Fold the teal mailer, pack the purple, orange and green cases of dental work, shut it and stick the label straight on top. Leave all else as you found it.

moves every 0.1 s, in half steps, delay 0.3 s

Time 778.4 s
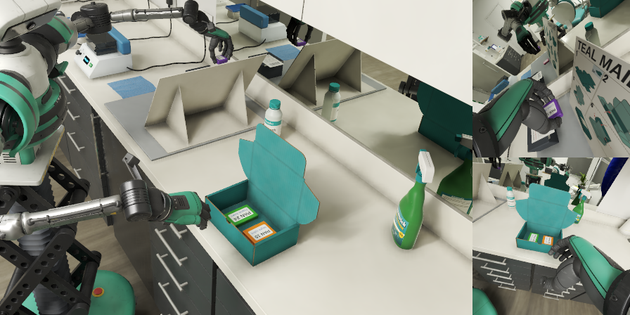C535 R481688453489590541591492540050t515514624i521579625m504580625r487579622l473581610e383653404 L498679663509600503416509446040t516482624i520427626m504427626r487427622l473431609e390646656

L463442400498542501500
L470450392498544501500
L475458389499542503500
L480462393498540501500e518494498
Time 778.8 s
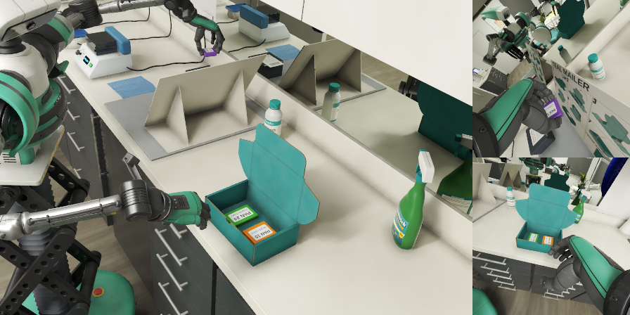C535 R481688453490590541591492540050t515514624i521579625m504580625r487579622l473581610e383653404 L488665643510600501404510472040t515482624i520427626m504427626r487427622l473431609e381642658

L483466400498538501500e524490496
L485472418498532501500
L488480436498524501500
L493488466498514501500
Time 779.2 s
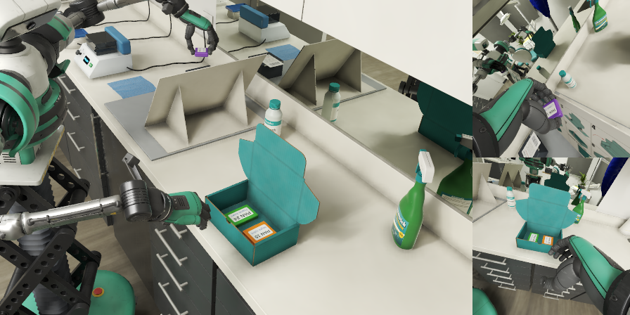C535 R481688453489590541591492540050t515514624i521579625m504580625r487579622l473581610e383653404 L483655620509600498400509502040t515482624i520427626m504427625r487427622l473431609e382641658

hold
L500498500
hold
hold
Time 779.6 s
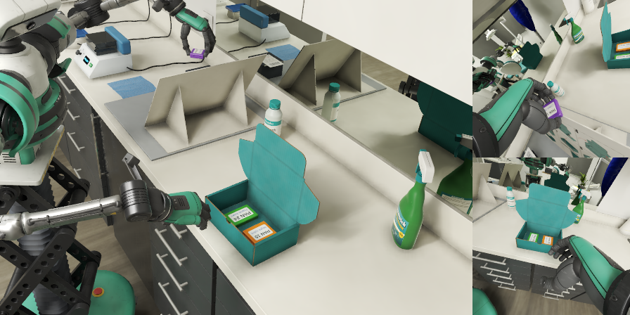C535 R481688453490590541591492540050t515514624i521579625m504580625r487579622l473581610e383653404 L481652609508600497402509517040t515482624i520427626m504427625r487427622l473431609e387640657

B501496502
B502490506
B503482512
B504475516
B506468521
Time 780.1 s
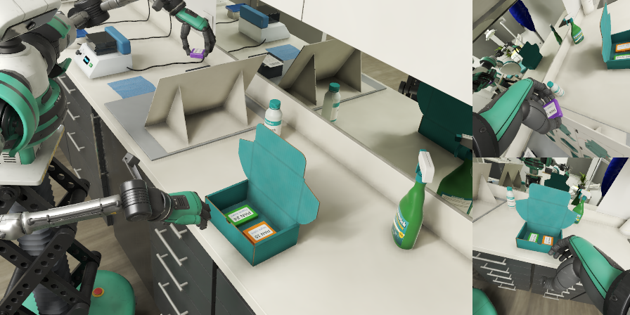C535 R481688454490590541591492540050t515514624i521579625m504580625r487579622l473581610e384653403 L480652609508600496402509517040t515482624i520427626m504427625r487427622l473431609e387640656

B508462525
L502500496 B509456529
B509451532
Li500512497m500508497 B511447535
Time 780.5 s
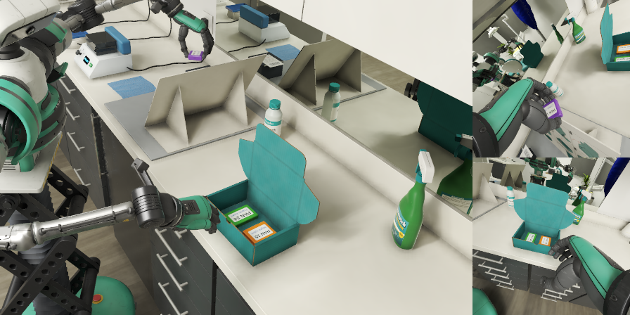C535 R487688449488590541589492544050t515514624i521579625m504580625r487579622l473581610e392653394 L479652604508600497401509512040t515482624i520427626m504427625r487427622l473431609e383640647

B512443537
B512440540
B513438541
B513437541
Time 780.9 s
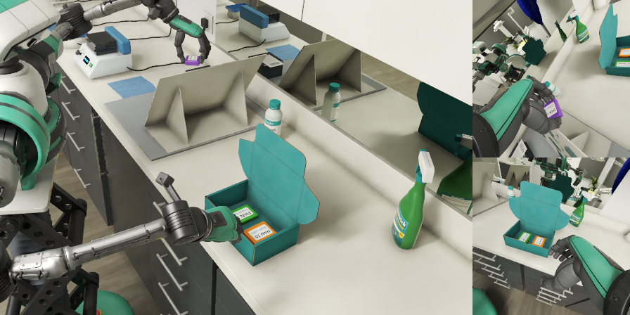C535 R500688440484590539585492553050t515514624i521579625m504580625r487579622l473581610e411653377 L477652594509600498400509503040t515482624i520427626m504427625r487427622l473431609e378640627

B513436542
B513437542
B513439540
Lt502479496i500510498m500507498r500501500 B512442538
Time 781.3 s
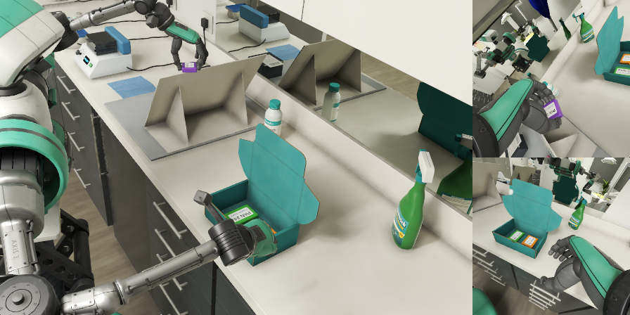C535 R518688431479590537577492563050t515514624i521579625m504580625r487579622l473581610e437653357 L477652580509600499401509491040t514482624i521428625m504428625r487427621l473431609e374640602

B511445536
B510449533
B509454530
B508459527
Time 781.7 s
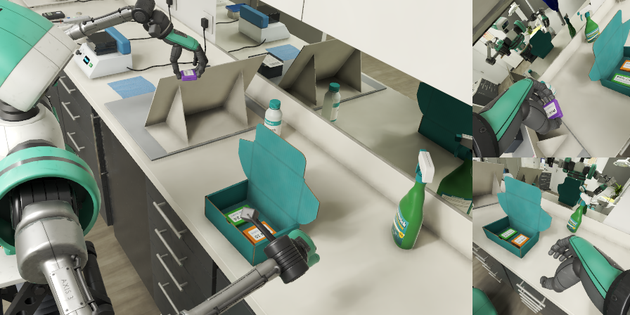C535 R537688424474590534569492572050t515514624i521579625m504580625r487579622l473581610e466653341 L478652567509600500403509478040t515482624i521428625m504428625r487427621l473431609e373640576

B507465523
B505472519
B504479514
B503486509
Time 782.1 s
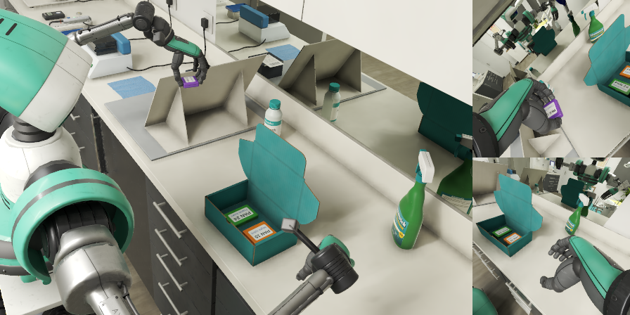C535 R552688420471590532562492578050t515514624i521579625m504580625r487579622l473581610e489653331 L480652557509600501405509469040t515482624i521428625m504428625r487427622l473431609e374640556

hold
hold
hold
hold
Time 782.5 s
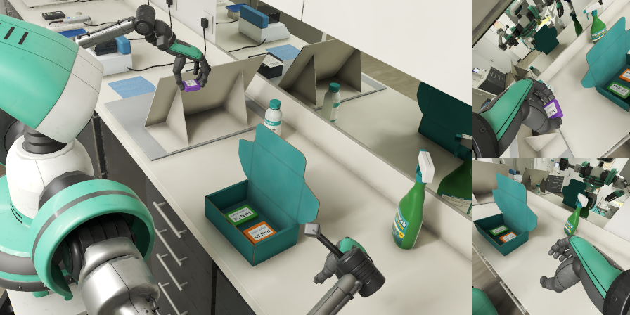C535 R560688419470590531559492581050t515514624i521579625m504580625r487579622l473581610e500653327 L481652553509600501407508465040t515482624i521428625m504428625r487427622l473431609e375640547

hold
hold
L520530462500522500500
L538560428500542500500
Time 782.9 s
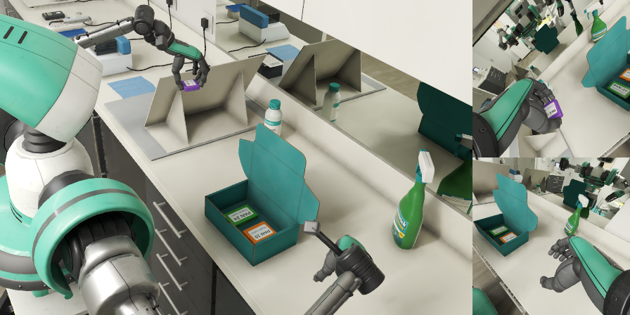C535 R559688420470590530558492581050t515514624i521579625m504580625r487579622l473581610e500653327 L480652553509600501407509465040t515482624i521428625m504428625r487427622l473431609e375640547

L544572416500550500500
L546570415500552500500
L549568413500552500500
L552566413499550498500
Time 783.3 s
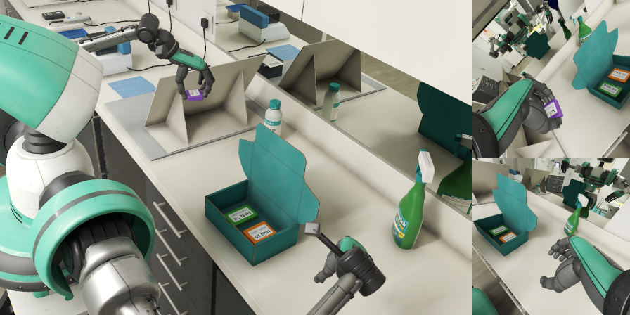C535 R560688419470590530559492581050t515514624i521579625m504580625r487579622l473581610e500653327 L485658545509600500402508480040t515482624i521428625m504428625r487427622l473431609e377642547

L556564416499550498500e566526504
L559560416499550498500e581530498
L564552417500550500500e594532492
L567550418500550500500
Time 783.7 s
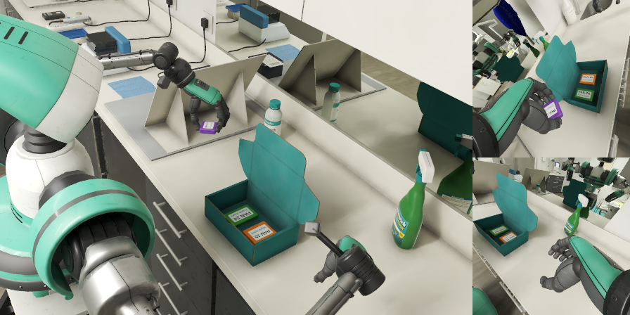C535 R560688419470590530559492581050t515514624i521579625m504580625r487579622l473581610e500653327 L495673526508600497402508518040t515482624i521428625m504428625r487427622l473431609e387648549

L570550418499550498500
L570552418499550498500
L568554419499546498500
L566560426499540498500t500479496i500511498
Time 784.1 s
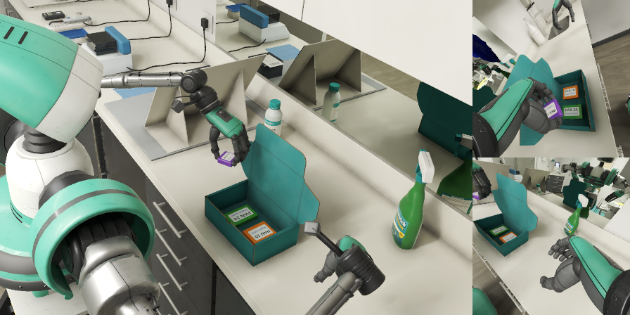C535 R560688419470590530559492581050t515514624i521579625m504580625r487579622l473581610e500653327 L509686508506600494416508554040t515482624i521428625m504428625r487427622l473431609e407654547

L551582451500524500500e565530453
L536602475e534534465
L519604496
L508590504
